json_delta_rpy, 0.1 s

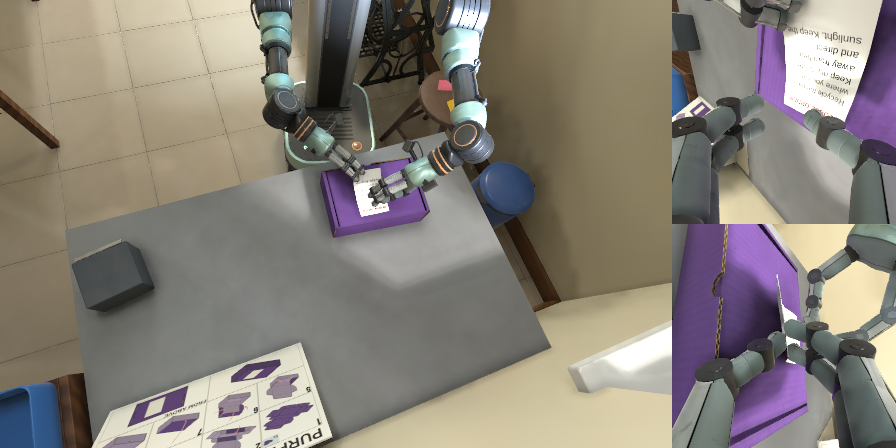R 605 -43 108, 56 75 -35, 46 6 88, 0, tips 0 -6 145, 12 8 146, -12 8 146. L 684 5 128, 19 -68 -71, -19 68 -71, 33, tips 0 25 145, 12 -25 147, -12 -24 147. Base. Camera 1000 -217 895, -32 13 -94, 10 99 11

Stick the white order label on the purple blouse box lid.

{"left": {"position": {"x": 0.7, "y": -2.9, "z": -9.8}}}
